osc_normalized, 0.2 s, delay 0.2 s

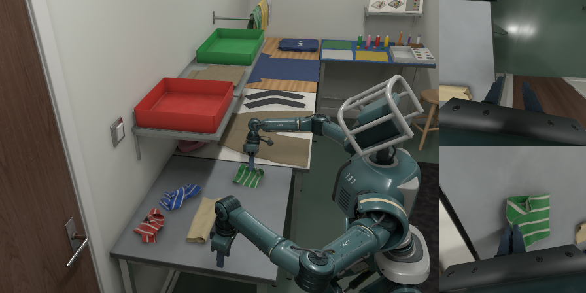R 524 -373 26, 0 38 -93, -1 93 38, 4. L 492 320 141, 9 -1 -100, 17 99 0, 40. Base. Camera 259 1213 1095, 22 -83 -51, -97 -24 -3

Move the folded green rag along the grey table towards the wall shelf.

[0.001, -0.022, 0.018, 0.000, 0.000, 0.000, 0.51, 0.000, 0.000, 0.000, 0.000, 0.000, 0.000, 0.28, 0.000, 0.000, 0.000]
